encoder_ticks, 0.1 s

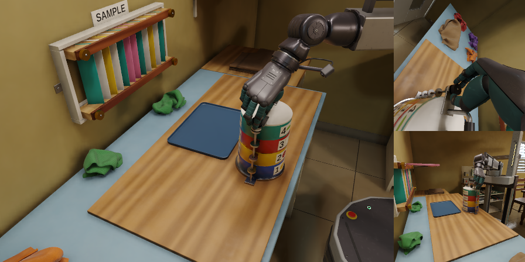R joints -14 93 127 15 -57 -48, 734 209 227, 19 -15 -97, 61 79 0, 22, tips 15 28 122, 24 65 123, 6 65 123, -9 32 78, -18 32 70. Torso joints 694. Base. Camera 817 840 640, 8 -81 -58, -100 -9 -2
1894,3105,127,2223,1404,1505,22,15,28,122,24,65,123,6,65,123,-9,32,78,-18,32,70,694,0,0,2048

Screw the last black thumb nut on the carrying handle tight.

1873,3104,123,2124,1428,1673,5,16,39,119,23,58,122,6,60,121,-9,31,74,-17,31,68,694,0,0,2048
